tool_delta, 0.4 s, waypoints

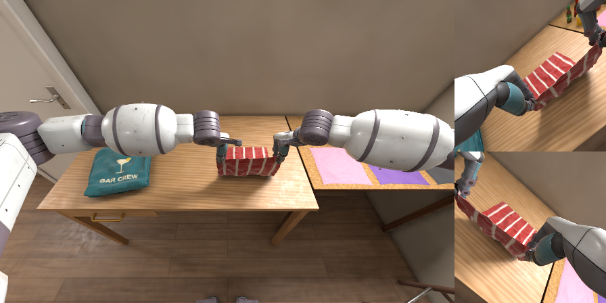R 224 557 448, 3 99 -15, -18 15 97, 0, tips 22 54 153, 32 67 156, 6 60 154. L -26 556 446, -3 99 -15, -17 -15 -97, 0, tips 19 -52 153, 30 -65 156, 6 -64 154. Base. Head 0 49. Camera 1545, 0 75 66, 100 0 0

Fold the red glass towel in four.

R491559504507500500500t503531485i496475489m501490495 L490442504492500500500t506470487i498524489m501508496 B500500500
